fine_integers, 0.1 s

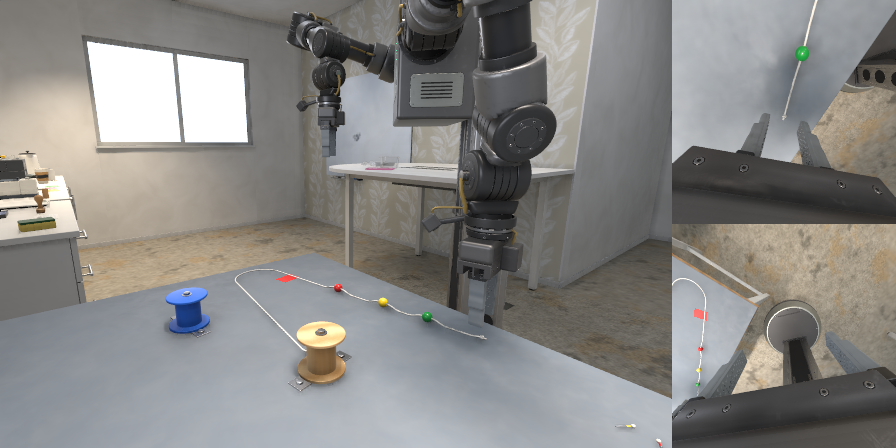R 317 9 1078, 0 0 -100, 0 -100 0, 110. L 5 526 848, 0 0 -100, -53 -85 0, 40. Camera 161 1060 1098, 13 -97 -21, -99 -13 0
31672,922,107776,31414,-11,3,11000,548,52615,84762,30184,-8701,1,3966

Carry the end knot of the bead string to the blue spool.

31676,928,107770,31410,-20,0,11000,417,52607,83841,30194,-8686,-24,2566
